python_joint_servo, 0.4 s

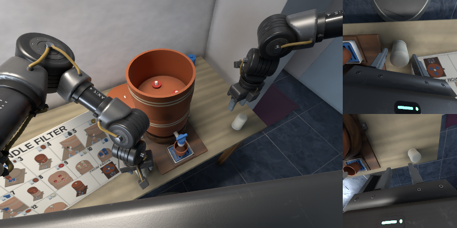R joints 106 42 -126 116 -63 0 -39, 461 -311 193, 0 0 -100, 34 -94 0, 45. L joints 85 -1 -129 124 -59 -25 34, 299 86 67, 0 0 -100, -8 100 0, 64. Torso joints 735. Base. Head -7 57. Camera 119 -9 717, 54 -7 -84, -13 -99 0
right.servo_j([1.848, 0.731, -2.191, 2.026, -1.097, 0.001, -0.688])
right.gripper.move(0.045)
left.servo_j([1.482, -0.011, -2.246, 2.163, -1.033, -0.430, 0.598])
left.gripper.move(0.064)
torso.move(0.735)
base.move(0.000, 0.000, 0.000)
head.move(-0.131, 1.000)

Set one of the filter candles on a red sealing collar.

left.servo_j([1.483, -0.016, -2.247, 2.168, -1.037, -0.439, 0.608])
left.gripper.move(0.039)
